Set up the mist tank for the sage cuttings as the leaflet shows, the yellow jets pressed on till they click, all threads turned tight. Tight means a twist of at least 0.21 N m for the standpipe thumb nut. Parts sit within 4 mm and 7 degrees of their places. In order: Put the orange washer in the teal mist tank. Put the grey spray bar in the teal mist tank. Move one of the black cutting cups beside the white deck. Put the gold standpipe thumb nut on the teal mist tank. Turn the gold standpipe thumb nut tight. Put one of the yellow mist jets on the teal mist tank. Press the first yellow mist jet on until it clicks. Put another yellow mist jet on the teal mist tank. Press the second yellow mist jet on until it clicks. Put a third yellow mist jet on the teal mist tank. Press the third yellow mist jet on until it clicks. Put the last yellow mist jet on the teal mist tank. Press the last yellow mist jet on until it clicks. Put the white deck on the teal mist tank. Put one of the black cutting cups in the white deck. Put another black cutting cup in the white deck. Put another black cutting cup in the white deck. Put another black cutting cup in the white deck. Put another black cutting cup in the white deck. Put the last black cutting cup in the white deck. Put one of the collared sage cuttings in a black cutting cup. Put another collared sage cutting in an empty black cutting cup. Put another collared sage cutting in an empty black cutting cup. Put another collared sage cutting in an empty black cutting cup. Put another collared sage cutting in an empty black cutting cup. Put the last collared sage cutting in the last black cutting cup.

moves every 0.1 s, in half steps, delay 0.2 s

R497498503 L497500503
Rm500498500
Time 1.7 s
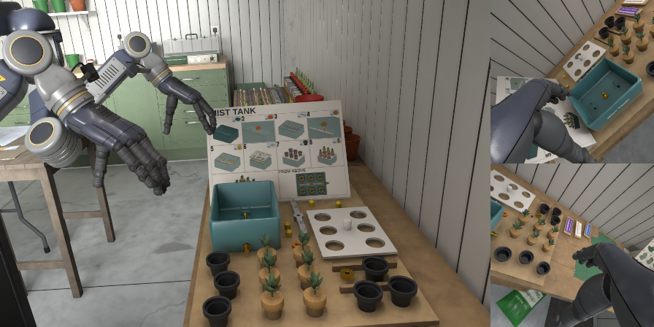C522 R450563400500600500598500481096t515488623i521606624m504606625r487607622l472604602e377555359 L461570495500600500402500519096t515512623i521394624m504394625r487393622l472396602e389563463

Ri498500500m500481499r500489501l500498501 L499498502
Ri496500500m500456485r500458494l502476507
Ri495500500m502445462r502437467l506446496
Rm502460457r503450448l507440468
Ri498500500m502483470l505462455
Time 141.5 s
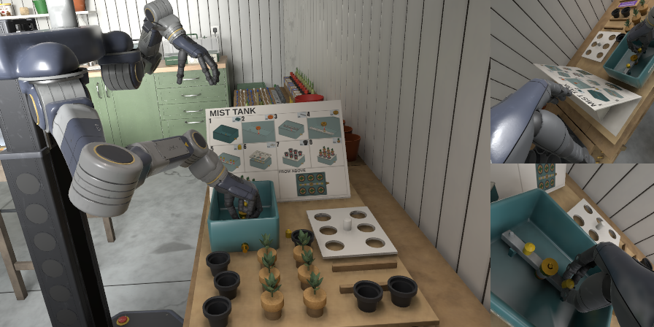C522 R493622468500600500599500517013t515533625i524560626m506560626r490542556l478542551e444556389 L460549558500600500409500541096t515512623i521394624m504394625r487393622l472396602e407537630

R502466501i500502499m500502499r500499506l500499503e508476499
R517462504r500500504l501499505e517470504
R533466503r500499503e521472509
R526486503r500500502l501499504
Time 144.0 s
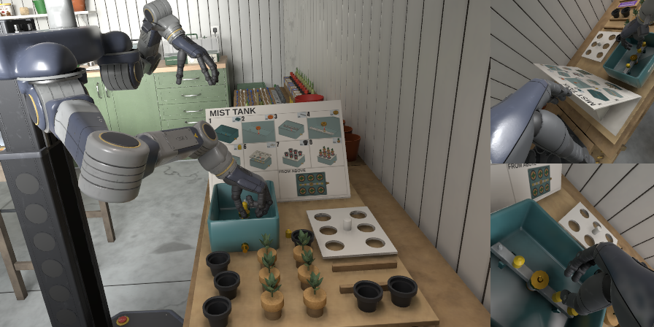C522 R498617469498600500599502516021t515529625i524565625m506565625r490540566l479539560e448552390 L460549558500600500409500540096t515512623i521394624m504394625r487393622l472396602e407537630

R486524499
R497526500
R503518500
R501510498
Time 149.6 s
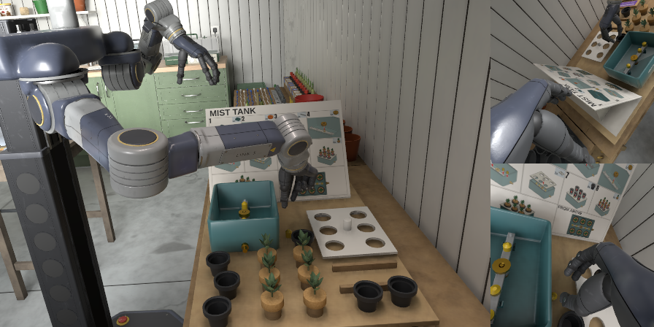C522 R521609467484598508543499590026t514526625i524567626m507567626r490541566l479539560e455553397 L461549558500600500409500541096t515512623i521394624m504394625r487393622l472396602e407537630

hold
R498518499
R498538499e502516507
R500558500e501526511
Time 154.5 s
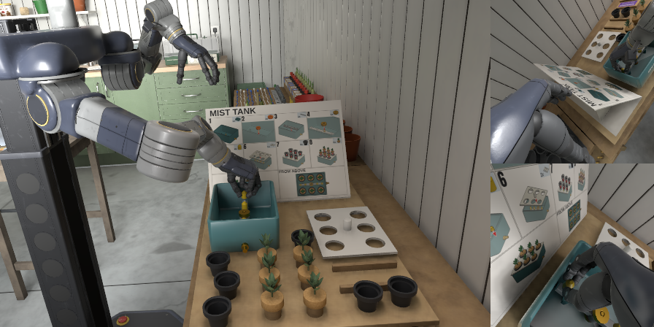C522 R493619499497598517599500517008t514536624i524558626m506559625r490543556l478541551e465553408 L460549558500600500409500541096t515512623i521394624m504394625r487393622l472396602e407537630

R498510499
hold
Re503494503
R498500499
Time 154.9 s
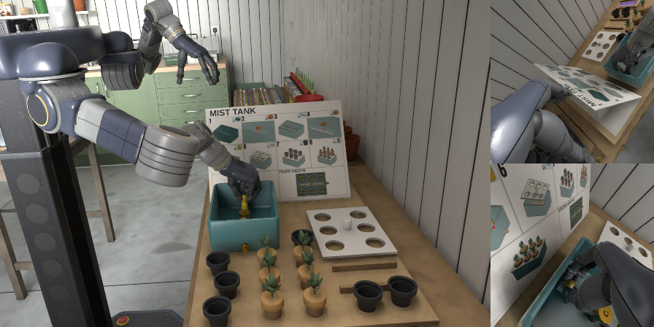C522 R493621499497598517599500517008t514536624i524558626m506559625r490543556l478541551e464555408 L460549558500600500409500541096t515512623i521394624m504394625r487393622l472396602e407537630

hold
Rt502510497i499493498m500495498
Rt500504499i500498499m500498499
R498500499t500499500i500501500m500501500
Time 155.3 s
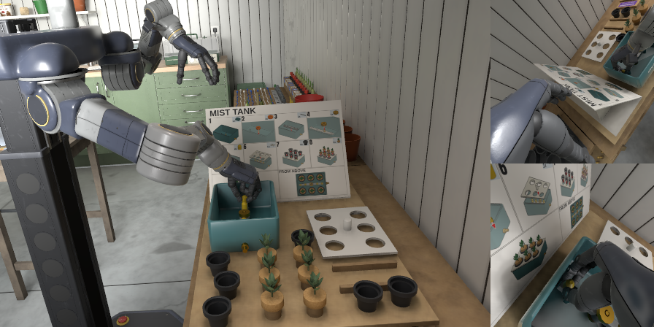C522 R493622499497598517599500517008t514536624i524558626m506558625r490543556l478541551e465554408 L460549558500600500409500541096t515512623i521394624m504394625r487393622l472396602e407537630

Rt500498500i500502500m500502500
Rt500497500i499503500m500503500
Rt500496500i499504500m500504500
R498496499i500505500m500504500r500500503l500500503
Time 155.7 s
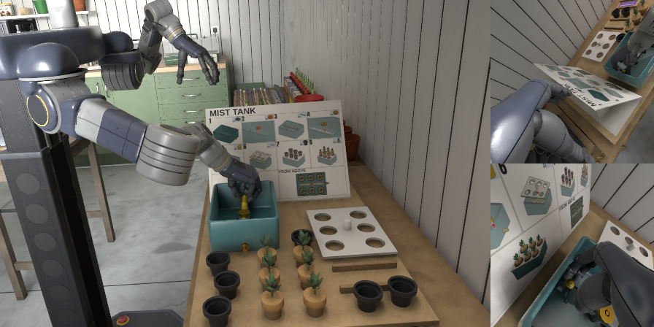C522 R493622499497598517599500517011t514534624i524559626m506560625r490543556l478541551e465554408 L460549558500600500409500541096t515512623i521394624m504394625r487393622l472396602e407537630

R498480499t501497500r500499504l500499503
R501462498498502499500r500498507l501498506
R504464498493512499500r500499504
R508476499489524501500r500501503l500500503e527484540
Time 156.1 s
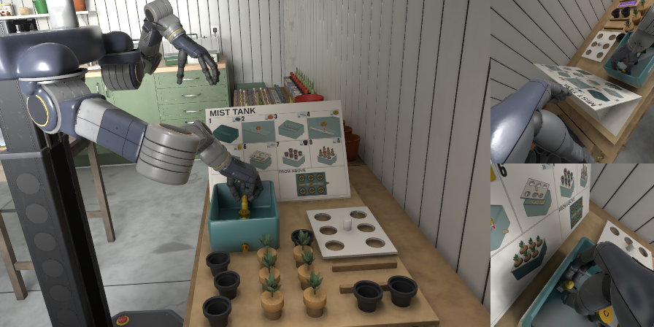C522 R493621499497598517599500517019t514530624i524564626m506564625r490542558l478541553e465554408 L460549558500600500409500541096t515512623i521394624m504394625r487393622l472396602e407537630

R513484500486530502500r500500502l500500502e533484552
R516488500484530500500l500500502e530490555
R514492498483530499500
R510496498486528499500r500499501
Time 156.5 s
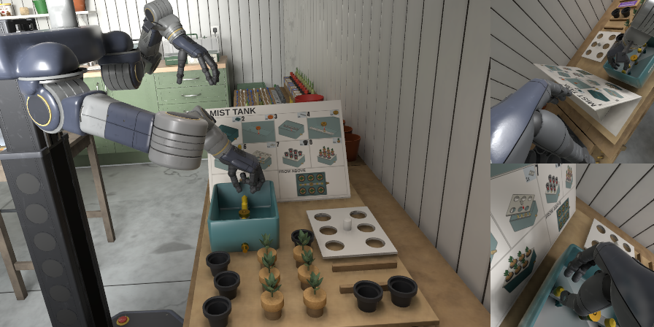C522 R496614498499599510600501502021t515529624i524565626m506565625r490542564l478540558e470550415 L460549558500600500409500540096t515512623i521394624m504394625r487393622l472396602e407537630

R506506499490518500500r500499501
R501512498r500499501
R500508497r500500501
R500502497
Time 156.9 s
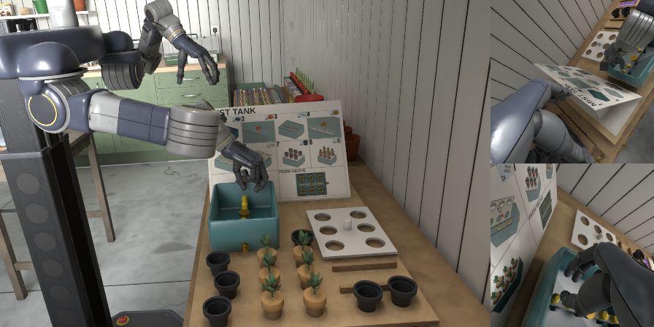C522 R498614498500600500598500482021t515529624i524565626m506565625r490540565l478539559e474550425 L460549558500600500409500541096t515512623i521394624m504394625r487393622l472396602e407537630

hold
hold
R496512499
R497526497
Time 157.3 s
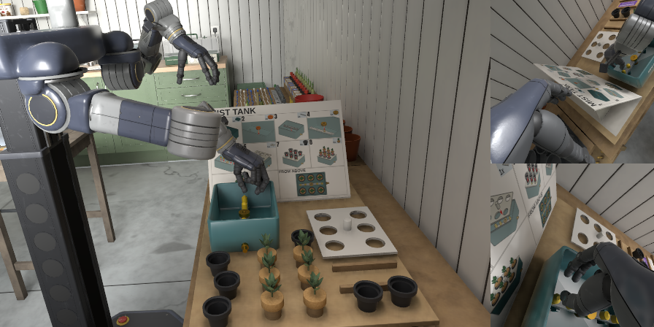C522 R499615498500600499598500482021t515529624i524565626m506565625r490540566l478539559e474551425 L460549558500600500409500541096t515512623i521394624m504394625r487393622l472396602e407537630

R498530496
R499532492e497512497
R500538490e498508499
R502544488e497516497
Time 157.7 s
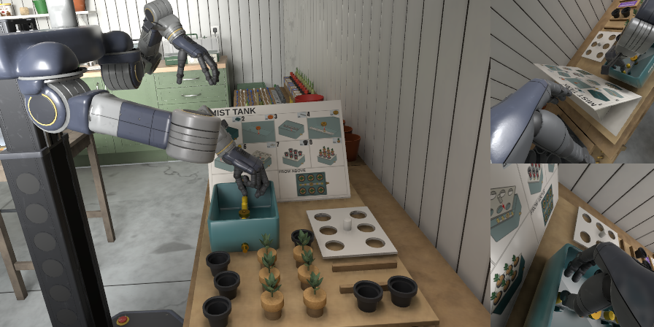C522 R499618498500600500598500482021t515529624i524565626m506565625r490540566l478539559e474553425 L460549558500600500409500541096t515512623i521394624m504394625r487393622l472396602e407537630

Rt499497502e497518500
hold
Rt499496503
Rt499496503
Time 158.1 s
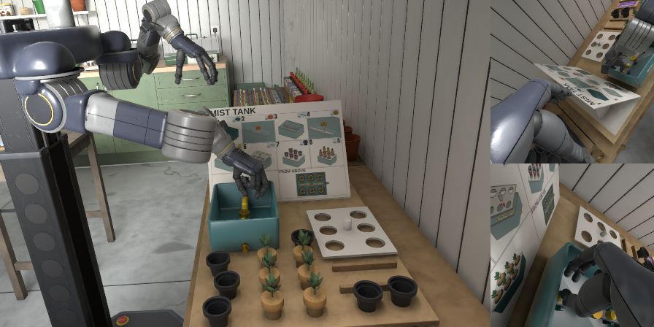C522 R498618498500600501598501483019t516531622i524565626m506565625r490540566l478539559e474553425 L459548558500600500409500541096t515512623i521394624m504394625r487393622l472396602e407537630

R502538488t499495503
R501516493497502497500
R494492498500502497500
R478490502509500495500t498495502e496500489
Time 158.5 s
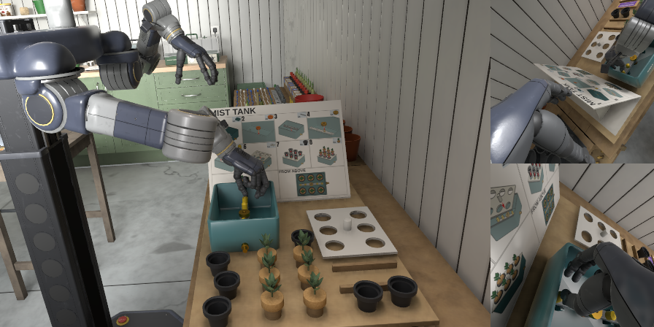C522 R498618498499600501598501483020t516531624i524565626m506565625r490540566l478539559e474552424 L459549558500600500409500541096t515512623i521394624m504394625r487393622l472396602e407537630

R462494503519500492500t499498500e489506476
R469510501515500494500t500502499
R486524499
R497526500t501502499
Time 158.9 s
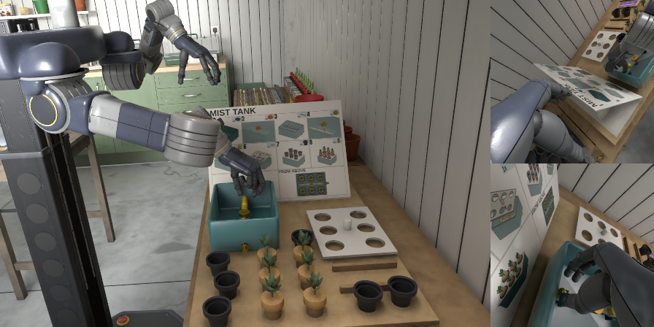C522 R496617499500600506598501482025t514526626i524565626m506565625r490540566l478539559e472553422 L461549558500600500409500541096t515512623i521394624m504394625r487393622l472396602e407537630

R500520500
hold
hold
hold
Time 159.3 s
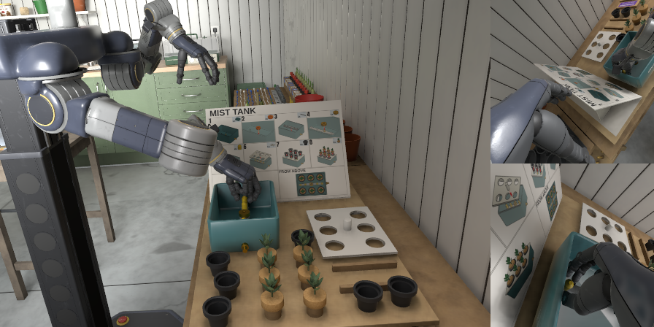C522 R493622499502599511598500482022t515529625i524565626m506565625r490540566l478539559e471557421 L461549558500600500409500540096t515512623i521394624m504394625r487393622l472396602e407537630

Rt500505500i500494500m500495500
hold
Rt500505500i500493500m500495500
Rt500505500i500493500m500495500
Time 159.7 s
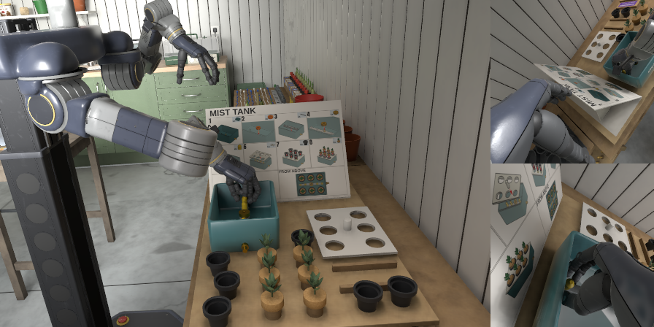C522 R493622499502599511598500482021t515529624i524565626m506565625r490540566l478539559e471557421 L460548558500600500409500541096t515512623i521394624m504394625r487393622l472396602e407537630

Rt500505500i500498499m501495500
Rt500502500i499496499m500499500
Rt500504498i499496498m500499498r500500499l500500499
Rm500499498r500500497l500500498
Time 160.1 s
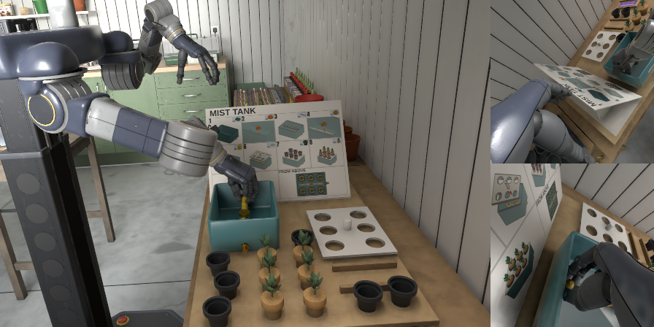C522 R493622499502599511598500482010t515534625i525558626m506558626r490540566l478539559e471557421 L460549558500600500409500541096t515512623i521394624m504394625r487393622l472396602e407537630

R498498499l501500497
R498490499i499496499r500500497
R498486499
hold
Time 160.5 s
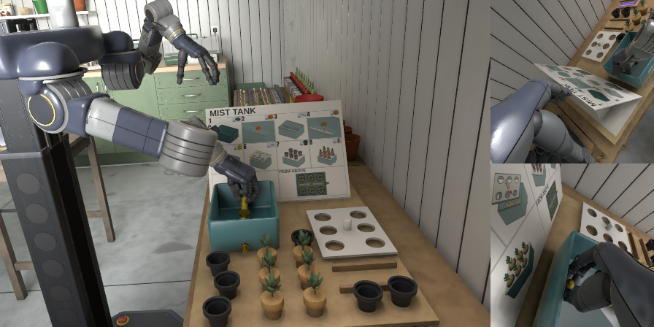C522 R493622499502599511598500482010t515534624i524558626m506559625r490540564l479539557e471557421 L461549558500600500409500541096t515512623i521394624m504394625r487393622l472396602e407537630

hold
hold
Rt500502500i500498500m500499500
Rt500499500i500501500m500499500
Rt500498500i500502500m500502500
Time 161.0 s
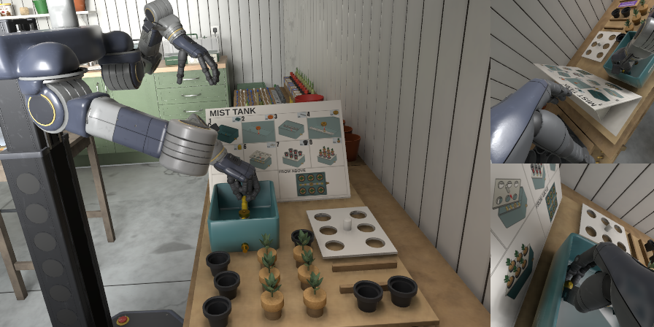C522 R493621499502599511598500482010t515534624i525558626m506559625r490540562l479539556e471556421 L460549558500600500409500541096t515512623i521394624m504394625r487393622l472396602e407537630

R497498497t500497500i500503500m500503500
Rt500496500i500504500m500504500
Ri500507500m500504500r500500501l500500501
Ri499505499r500500502l500500502
hold
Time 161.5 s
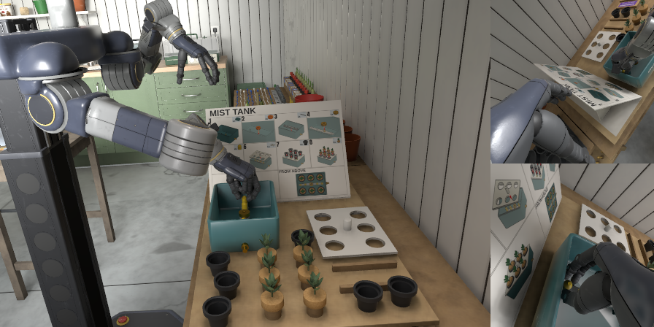C522 R493620499502599511598500482016t515531624i525561626m507562625r490540562l479539556e471556421 L460549558500600500409500541096t515512623i521394624m504394625r487393622l472396602e407537630

Rr500500502l500500502
Rr500500502
Ri500499500
hold
R498486499
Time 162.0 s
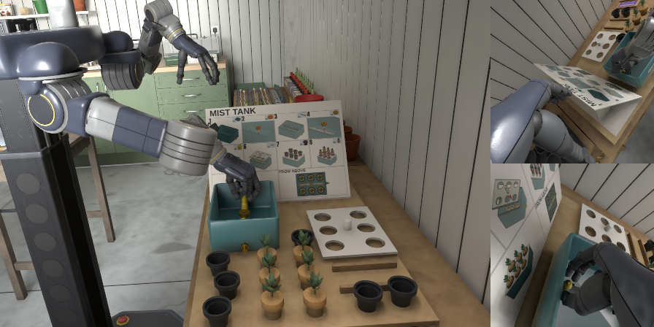C522 R493620499502599511598500482022t515529624i524566625m507565625r491540565l479539559e471556421 L460549558500600500409500541096t515512623i521394624m504394625r487393622l472396602e407537630

R498466499
R509444492t500496500i500504500m500504500e503466490
R527426483e501450480
R551434472497498500500
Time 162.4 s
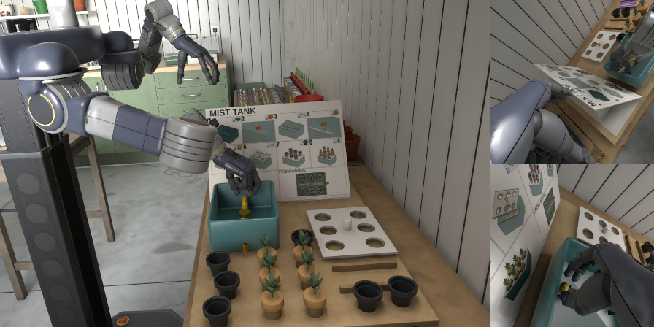C522 R493616499502599511598500482021t515529624i524565625m507565625r490540566l479539559e472555421 L460549558500600500409500541096t515512623i521394624m504394625r487393622l472396602e407537630

R573462461496496502500
R588490455496496502500e485482467
R590506452496496499500e487488474
R590512452496496499500e491496485
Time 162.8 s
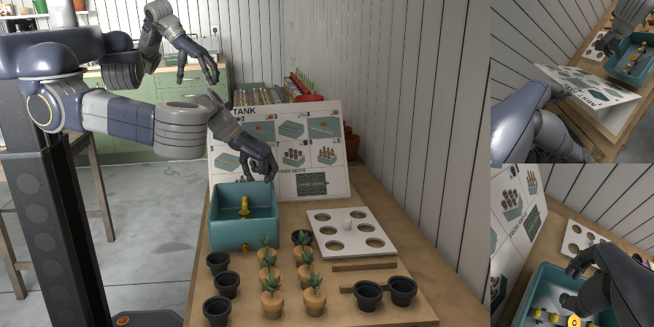C522 R504605493501600509599500483029t515525624i524568625m507569625r490540566l479539559e470546415 L460549558500600500409500541096t515512623i521394624m504394625r487393622l472396602e407537630

R589514453e493504489
R589514453497498500500e497504495
R589516453496496499500e502506504
R589514453496496499500e507508513
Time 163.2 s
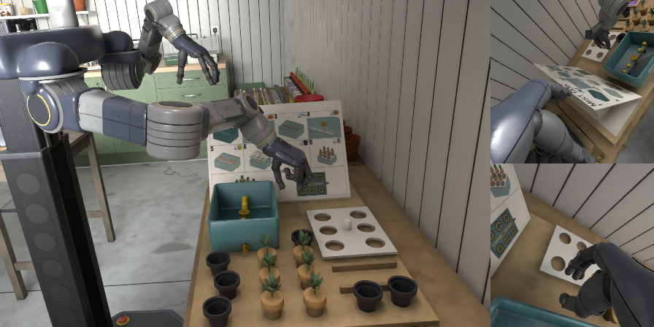C522 R527607482500600506599501486029t515525624i524569625m507569625r490540566l479539559e468545411 L460549558500600500409500541096t515512623i521394624m504394625r487393622l472396602e407537630

R589514453496498499500e509506518
R585516455496498499500e514510527
R578520460496496499500e513512528
R557520471
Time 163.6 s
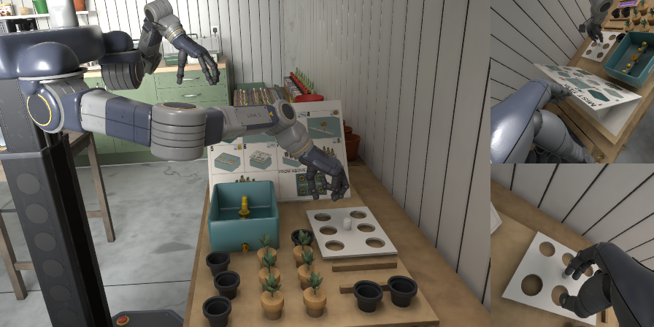C522 R547611471500600502599501489029t515525624i524569625m507569625r490540566l479539559e469546413 L460549558500600500409500541096t515512623i521394624m504394625r487393622l472396602e407537630

R526518487
R504512498
R498506499
R497500497498500499500
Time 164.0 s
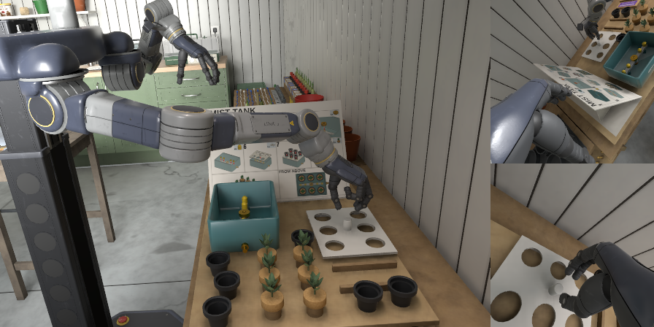C522 R558615466499600501600501490029t515525624i524569625m507569625r490540566l479539559e472548418 L461549558500600500409500541096t515512623i521394624m504394625r487393622l472396602e407537630

R497500500
hold
R497506500
R497520500
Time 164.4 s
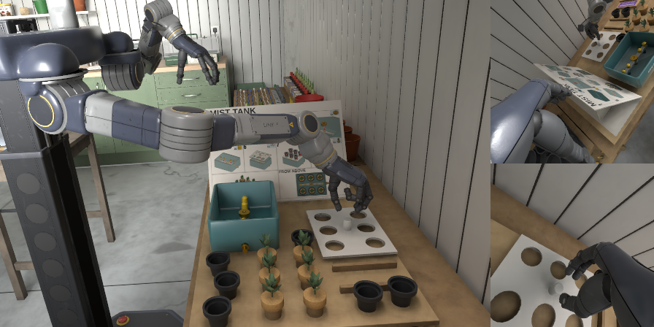C522 R558616466500600500600500490029t515525624i524569625m507569625r490540566l479539559e472549418 L460549558500600500409500541096t515512623i521394624m504394625r487393622l472396602e407537630

R497534500
R497542500
R498538499t500506500i500495500m500495500
R498524499
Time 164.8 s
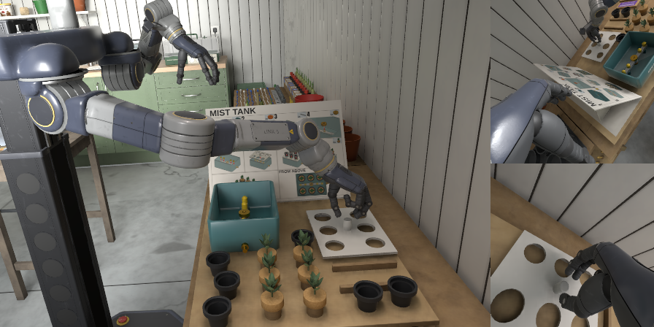C522 R558621466500600500600500490029t515525624i524569625m507569625r490540566l479539559e472552419 L460549558500600500409500541096t515512623i521394624m504394625r487393622l472396602e407537630

R498510499t500506500i500495500m500495500
Rt500505500i500495500m500495500
Rt500505500i500495500m500495500
Rt500499500i500495500m500497500
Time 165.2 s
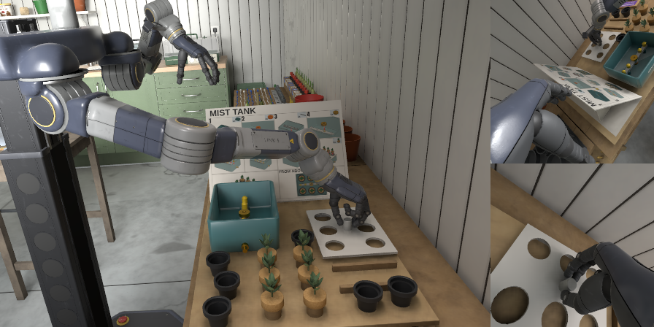C522 R558626466500600500600500490018t515531625i524563625m507563625r490540566l479539559e471555420 L460549558500600500409500541096t515512623i521394624m504394625r487393622l472396602e407537630

Rt500502499i500499499m500498499
Rt501510497i499497499m499496498r500500499
Rt502519494i499495498m499493497r500500497l500500497
Rt502522492i498491497m499491496
Rt502520493m500490496r500500497l501500497
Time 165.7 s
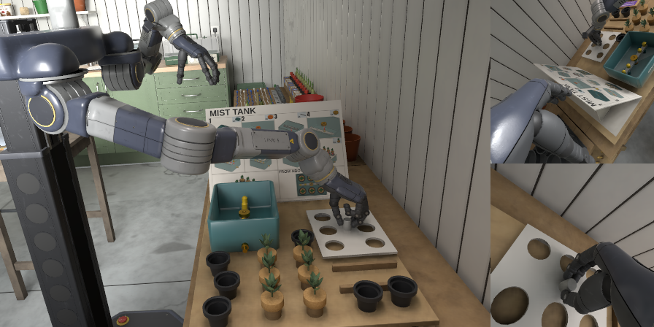C522 R558626466500600500600500490014t515531625i524560625m506561625r490540566l479539559e472555420 L460549558500600500409500541096t515512623i521394624m504394625r487393622l472396602e407537630

R497486497r500500497l501501498
R497462497l501501498e501476493
R496434499r500500497l500500498e502462488
R493408499l500500498e501456486
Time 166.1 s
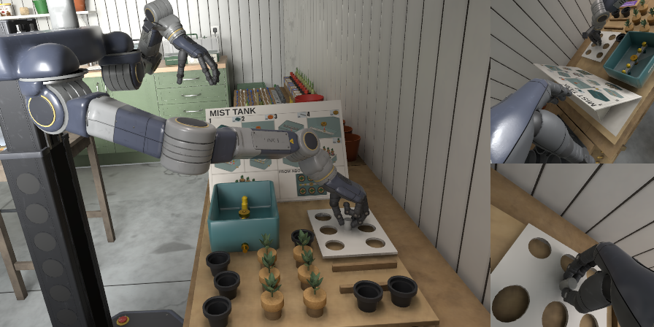C522 R558625466500600500600500490012t515534624i523560625m506561626r491540562l479540556e471555420 L461549558500600500409500541096t515512623i521394624m504394625r487393622l472396602e407537630

R476400504m499490495r499501497l500500498e494448475
R454406509e490450471
R429432515e484464466
R409458517500502500500r500501499l500501499e480472464
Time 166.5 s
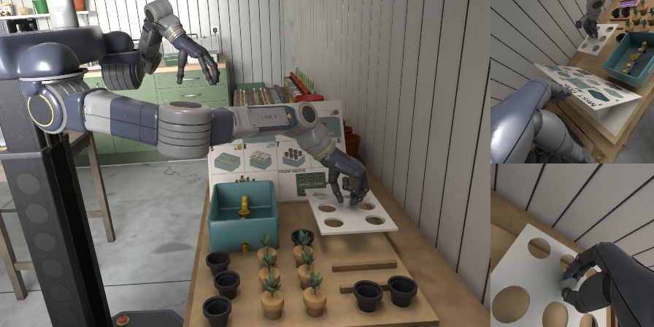C522 R557610467500600500600500490012t515534624i523560625m506561626r491540559l479540553e471545416 L461549558500600500409500541096t515512623i521394624m504394625r487393622l472396602e407537630

R397484517e478480464
R395492519500502500500e481490472
R396498521502502501500r500501499l500501499e483494476
R394498523502502501500e488494486
